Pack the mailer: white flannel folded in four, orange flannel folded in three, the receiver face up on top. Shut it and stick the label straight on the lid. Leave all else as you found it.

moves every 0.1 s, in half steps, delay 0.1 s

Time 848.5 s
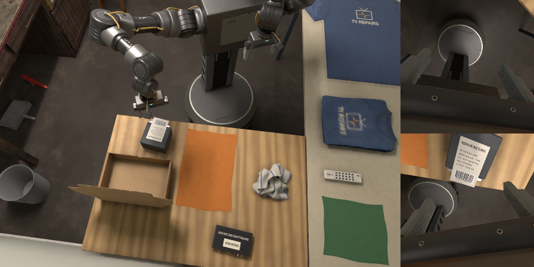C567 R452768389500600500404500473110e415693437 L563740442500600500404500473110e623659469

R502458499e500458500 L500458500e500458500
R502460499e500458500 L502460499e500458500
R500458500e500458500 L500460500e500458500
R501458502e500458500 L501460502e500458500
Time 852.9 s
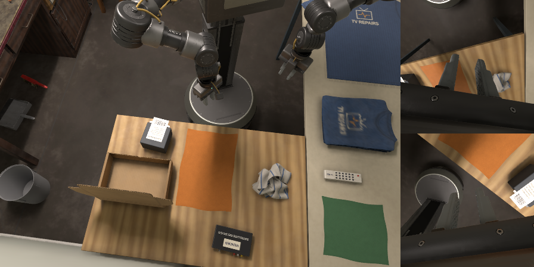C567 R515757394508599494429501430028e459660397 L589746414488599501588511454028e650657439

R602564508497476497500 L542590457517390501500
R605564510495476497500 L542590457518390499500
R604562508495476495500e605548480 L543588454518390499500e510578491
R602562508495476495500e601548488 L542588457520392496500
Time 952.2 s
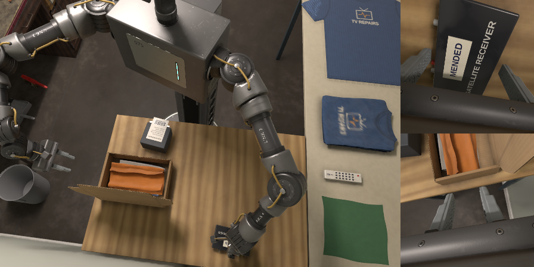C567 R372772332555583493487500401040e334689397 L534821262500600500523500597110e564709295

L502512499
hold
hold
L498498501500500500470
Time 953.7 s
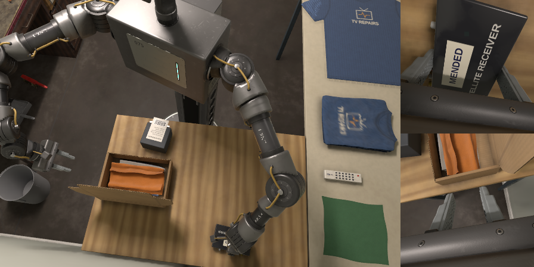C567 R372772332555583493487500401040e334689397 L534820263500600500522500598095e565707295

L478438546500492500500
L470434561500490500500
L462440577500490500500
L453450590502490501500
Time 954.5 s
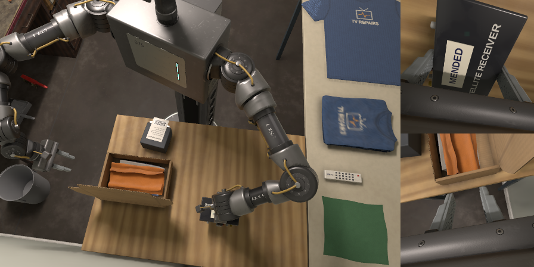C567 R372772332555583493487500401040e334689397 L518801294500600499513501599095e569699296

L433478592e437508474
L426484582e415510470
L414490570e392516471
L403494561e374514474
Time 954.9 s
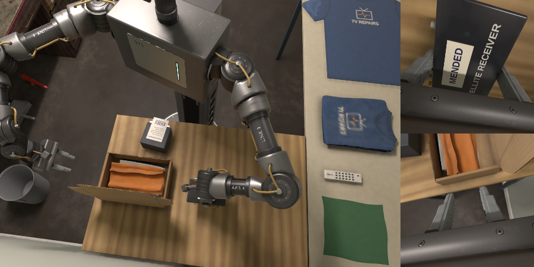C567 R372772332555583493487500401040e334689397 L503797311500600500513500599095e553701290

L396496553e368516482
L392498543e366508489
L390500536
L387500528e371492506
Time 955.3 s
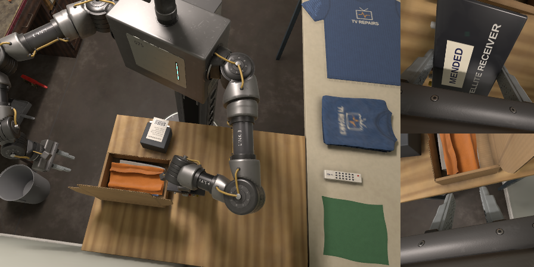C567 R372772332555583493487500401040e334689397 L481797320501600500513500599095e526704288

L385500520e373482514
L382500511e383486521
L384500508e396498528
L384500508e403502532
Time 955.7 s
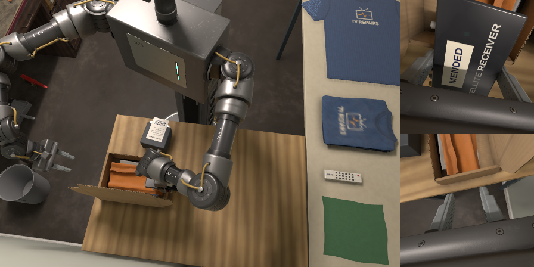C567 R372772332555583493487500401040e334689397 L458798323501600500513499599095e501702292

L390504509e409504537
L400508506e419506538
L420522504e437516535
L442532502e454524530
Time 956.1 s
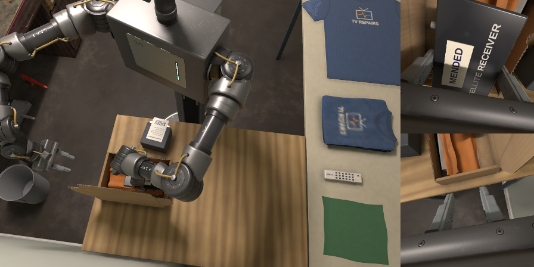C567 R372772333555583493487500401040e334689397 L437800325501600500513499599095e484704299

L469542501
L487542499
L499534498e502534508
L499522498
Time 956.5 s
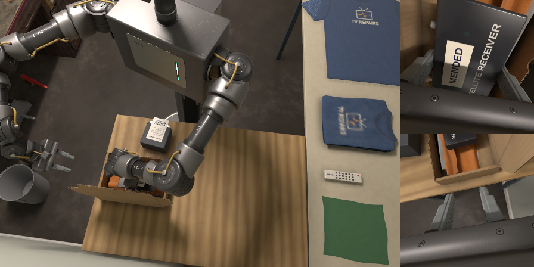C567 R372772332555583493487500401040e334689397 L433809325501600500513499599095e481710303

L501510498
L500502500
hold
hold
L501504504
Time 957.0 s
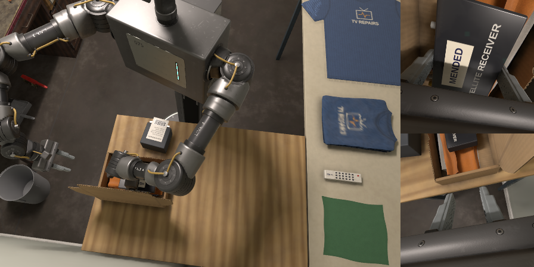C567 R372772332555583493487500401040e334689397 L433810325500600500513500599095e481712303

L502510508
L502518514
L502522516
L502522514
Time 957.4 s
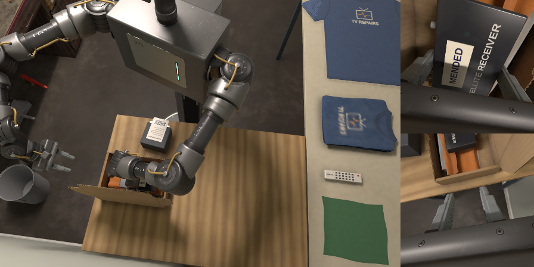C567 R372772332555583493487500401040e334689397 L433813326500600500513500599095e481715305

L503514510
L502506506
hold
hold
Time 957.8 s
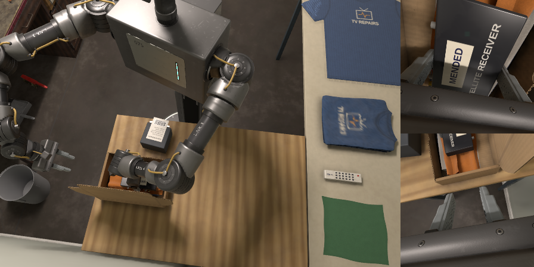C567 R372772332555583493487500401040e334689397 L433816328500600500513500599095e480716305

hold
L500502500
L500506500
L502510499
L500510500
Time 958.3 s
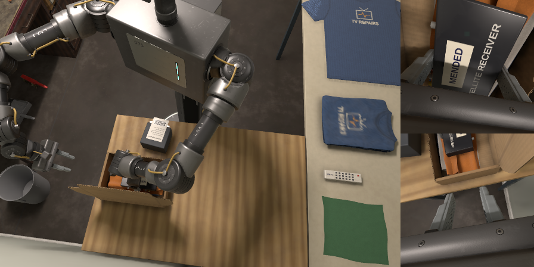C567 R372772332555583493487500401040e334689397 L433817328500600500513500599095e480717306

L500510500
L500510500
L500510500
L502512499
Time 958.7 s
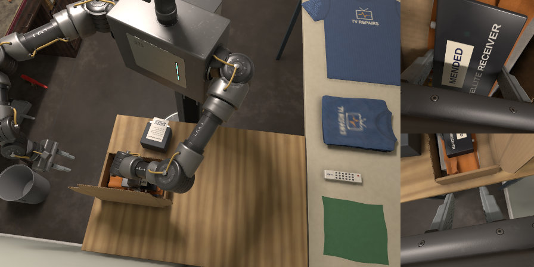C567 R372772333555583493487500401040e334689397 L433819328500600500513500599095e481719306

L502496499
hold
hold
hold
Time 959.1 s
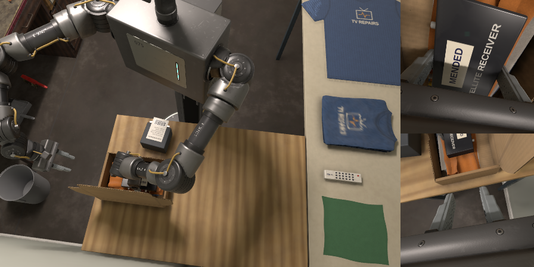C567 R372772332555583493487500401040e334689397 L433819328500600500513500599095e481719306

hold
hold
L500500500500500500514
hold
hold
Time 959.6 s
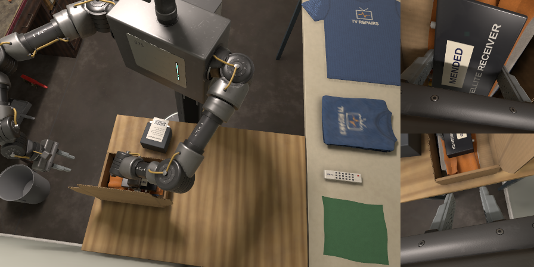C567 R372772332555583493487500401040e334689397 L433819328500600500513500599102e480719306

hold
hold
hold
L502498499
L502494499
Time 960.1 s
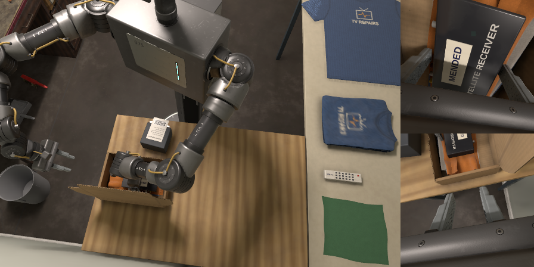C567 R372772332555583493487500401040e334689397 L433819328500600500513500599109e480719306

L500488500
L500476500
L500466500
L500468500
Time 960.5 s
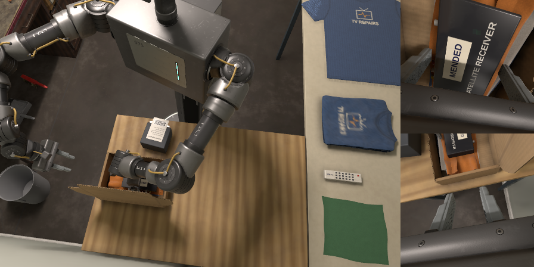C567 R372772332555583493487500401040e334689397 L433815328500600500513500599109e481716305

L500478500
L500488500
L502496499
hold
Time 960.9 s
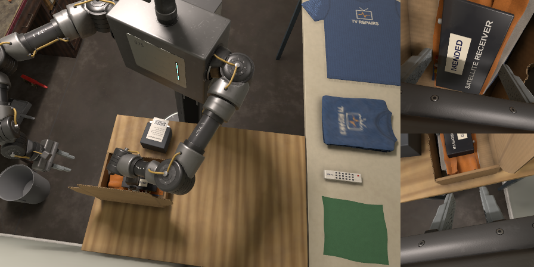C567 R372772332555583493487500401040e334689397 L433812328500600500513500599109e481714304

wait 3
R500496500 L500496500
R500486500e500486500 L500486500e498484501
R500470500e500470500 L500470500e498468501
R500454500e500456500 L501454502e500454500
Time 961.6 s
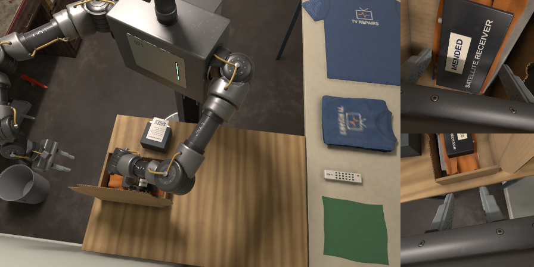C567 R372770332555583493487500401040e334686397 L433810328500600500513500599109e481711304

R502444501e499448502 L501444502e501448498
R502446501e499450502 L500446500e501450498
R500452500e500454500 L500452500e499454498
R500460500e500460500 L500460500e500460500
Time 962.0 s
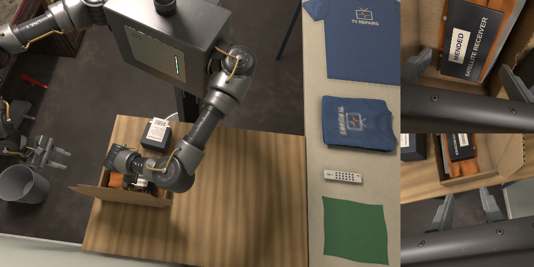C567 R372760333555583493487500401040e334676397 L433799328500600500513500599109e481701304

R500464500e500464500 L500464500e500462500
R500464500e500464500 L500464500e500462500
R500468500e502466499 L500468500e501466502
R502478499e501474498 L500480500e501476504
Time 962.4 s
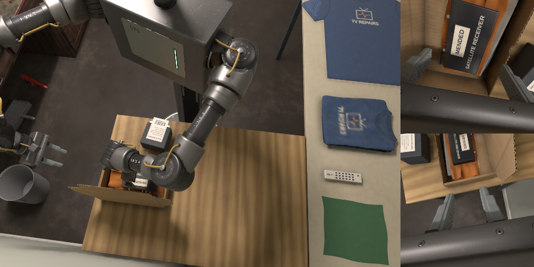C567 R372752332555583493487500401040e334669397 L433792328500600500513500599109e481693304

Le501488502
R500500500 L502500501
hold
hold
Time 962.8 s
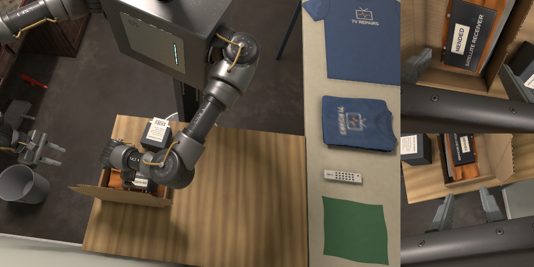C567 R372751332555583493487500401040e334668397 L433790328500600500513500599109e481692304

hold
R499498498 L512490499499500504460
R500496494 L528480496500500506460
R499494484 L551464490501500510460
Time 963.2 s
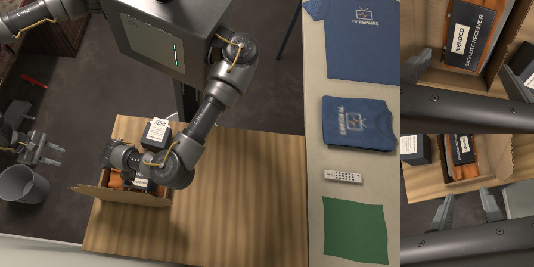C567 R372751332555583493487500401040e335668396 L435789328499600500513500599109e484691302

R497492476 L573450485502500514500
R495494468 L589438483503500518460
R496494464 L599432482504500522460
R495492460 L601428483504500522500e652456458
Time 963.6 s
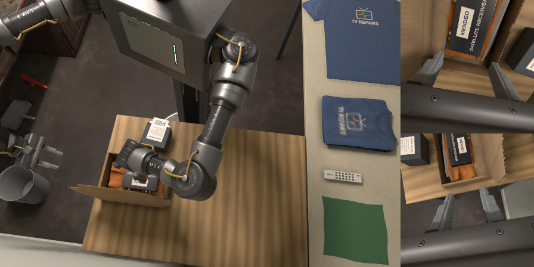C567 R371750327555583493487500401040e338667391 L449778325488599501513501599063e507685291

R492492459 L603426483504500522500e665454472
R490494459 L599428484504500520500e669458487
R491496461 L598430480504500522500e681464508
R493494460 L591432468504500522500
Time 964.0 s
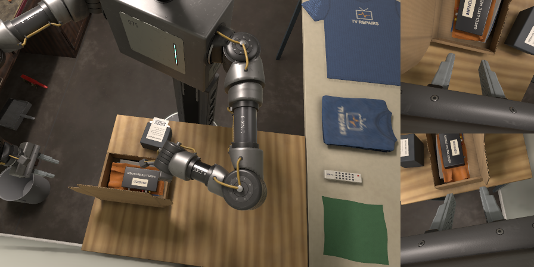C567 R369748319555583493487500401040e345666382 L470763322473596503513500599040e542676288

R495498460 L580436452502500522500
R498502463 L557448430503500524500
R503510468 L532464414505502524500
R508518477 L505486407505500524500
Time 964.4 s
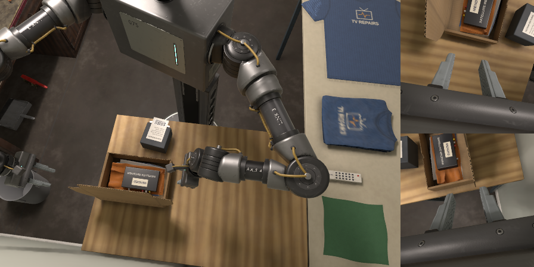C567 R369748311555583493487500401040e353667374 L485751310457590505512500599040e574672297

R510526485 L484504415502500522500
R510524493 L476516438501500516500
R510518497 L479516462501500510500
R506508500 L487510485500500506500
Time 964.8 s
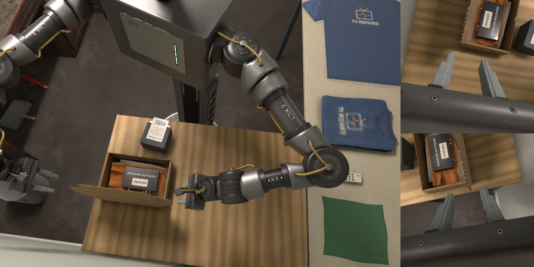C567 R371752308555583493487500401040e356670372 L482752295446584507513500599040e578675300

hold
hold
hold
hold
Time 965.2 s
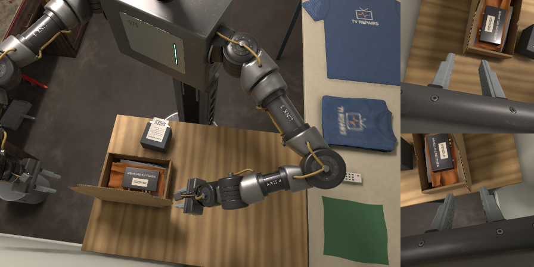C567 R371753308555583493487500401040e356671372 L481753294444583507513501599040e578676300

R506510498500500500495 L492510500500498500495
R516524498 L484522502e478508490
R529542498 L472540504e466520485
R534552496 L464552504e460526482
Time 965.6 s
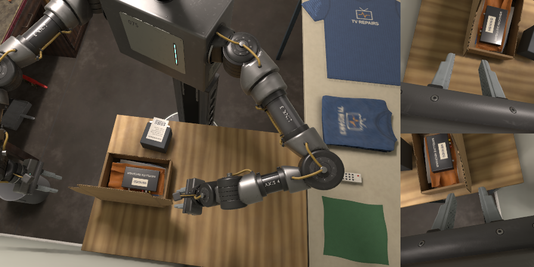C567 R373756308555583493487500401035e357674371 L479756294444583506512501599035e574677298

R536554496 L464556504
R532550495500500500465 L468550505500500500465
R524536497 L476536503
R516522499 L484522502
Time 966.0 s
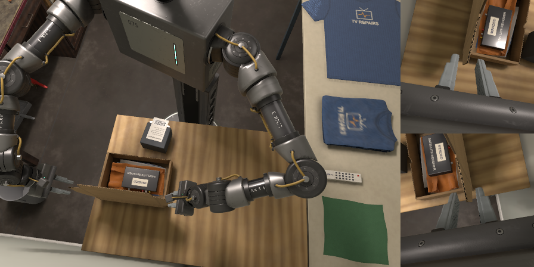C567 R380767307555583493487500401014e360681369 L472767295444583507512500599013e567684295

R508510500
L495506504
hold
hold
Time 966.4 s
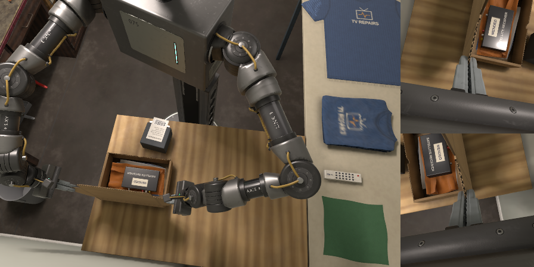C567 R381768307555583492487500401002e360681369 L471768295444583506512501599002e566684295

hold
hold
hold
R506510507499506498500 L492506500500498500500
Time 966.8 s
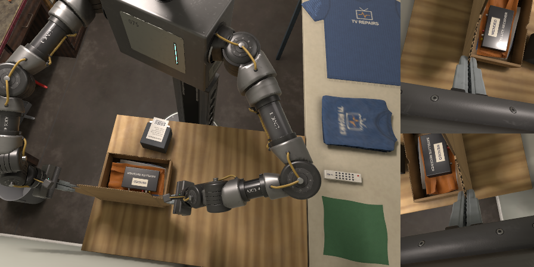C567 R381768307555583493487500401002e360681369 L471768295444583506512501599002e566684295

R506510513499516498500 L489506499500496500500
R505512526499528498500 L485506498498490501500
R503510539498540499500 L478506496496482501500
R504510549497548497500 L473506493497478503500
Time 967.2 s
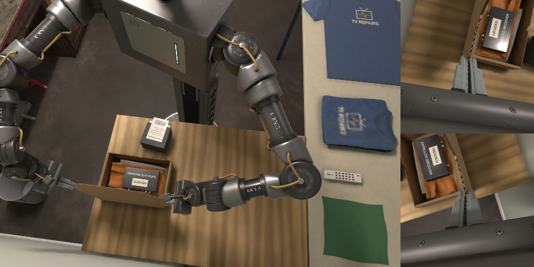C567 R381768311551584481468497405002e347684382 L471768295444583501506502600002e566685295

R503510553496556495500 L469506494499476502500
R507510554498558494500e444536603 L468506499499476502500
R513510552498558494500 L471506500499476502500
R518510549496558495500 L473506501501476502500
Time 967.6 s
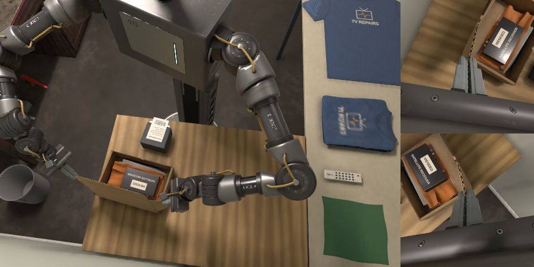C567 R381768321538582458433494426002e334690405 L466768294443581489489506599002e564688295

R521510546496558495500 L476506503499476504500
R525512543494556493500 L477508507497472505500
R527512542492556494500 L479508512496468507500
R530514539488556495500 L481510522496462509500e476538503
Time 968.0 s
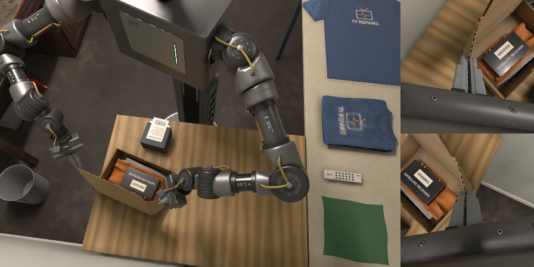C567 R384769330518579441408491461002e331698417 L462769295443578474469509595002e561694296

R533514534486556496500e518554518 L485510527495460512500
R535516529486556496500 L485510527494460514500
R534514526486550496500 L486508525494462514500
R528512519490536495500 L489506520497472511500
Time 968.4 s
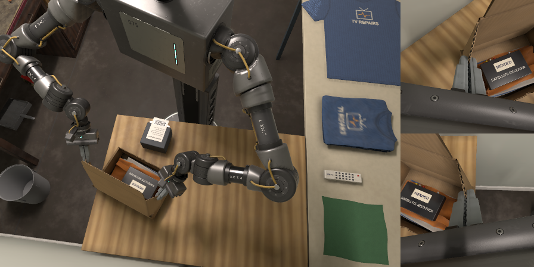C567 R390770335492571430401490501002e336711421 L460771300447571454442510581002e557706299

R520510513495520495500 L494502514498484509500
R514508506497510497500e518530512 L496502509500492506500e504532520
R512508505497508497500e517530510 L494500508500494506500e500534521
R512508507497508497500e518526503 L491500507499494504500e493534519
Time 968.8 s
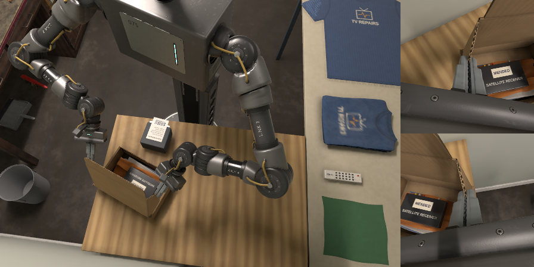C567 R392771337484568429401491514002e340718423 L460772301449569448434508575002e557714304

R516506506495508497500 L494500508497494505500e489536520
R515508508497508497500 L494500508499494504500e485536521
R516506506497508497500e526510451 L492500509500494506500e479538521
R516506506497508497500e536514436 L492500509498494507500e473538520
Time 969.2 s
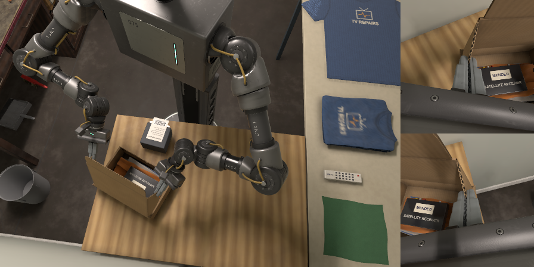C567 R393772338479566428403493522002e344721417 L459772302451567444429507570002e554721308

R521506507497508497500e550526436 L496502509497494505500e469540523
R545502498494502493500e574578497 L495500510497494505500e473544531
R547500497492502494500e600628573 L493500512498494507500e476550540
R518506513494506500500e617642625 L493502519498494507500e476556548
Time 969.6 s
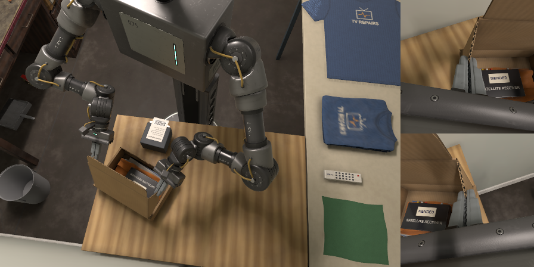C567 R396772337475564427405496529002e359735415 L459773302453564439424505564003e549730314

R502508522495508504500e603606614 L486500525495498505500e484560559
R503508518494508502500e586568583 L488500522495498505500e498562573
R505508509496508499500e577546557 L494502514497494505500e509558581
R508508506496508499500e566534541 L498504509497494505500e506548573
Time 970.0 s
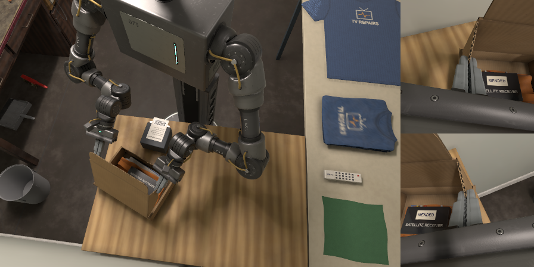C567 R396774341468560426407495536002e379752433 L459774305454560435420504560002e547743329

R508508506495510497500e549524526 L498504509497494505500e502536558
R509508508495510497500e542518515 L498504509498492507500e496530551
R513518517485516500500e554520537 L501514518489486513500e500536573
R522534527470522504500e575524566 L506526534477480523500e508544608
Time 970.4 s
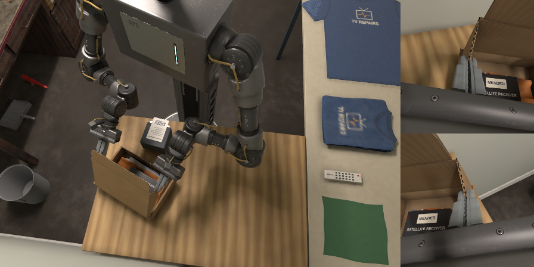C567 R398775342462555426410497544002e389757439 L459776307455555429416502554002e547750342

R529544535461522509500e578520584 L514538542469480530500e520540621
R527546538460514513500e571512580 L518540543466486528500e525526609
R521540531468506513500e551504562 L516534533471494521500e521514581
R512532521477500513500e534500540 L512526519477498515500e512508555
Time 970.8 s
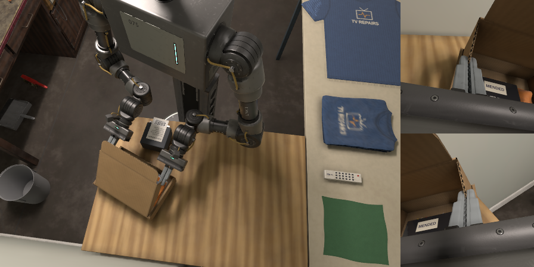C567 R403783349450530419415503553002e403759454 L462784315455530416411497546002e551756363

R507520510488500508500 L505516509486500508500e506504529
hold
L501500502
hold
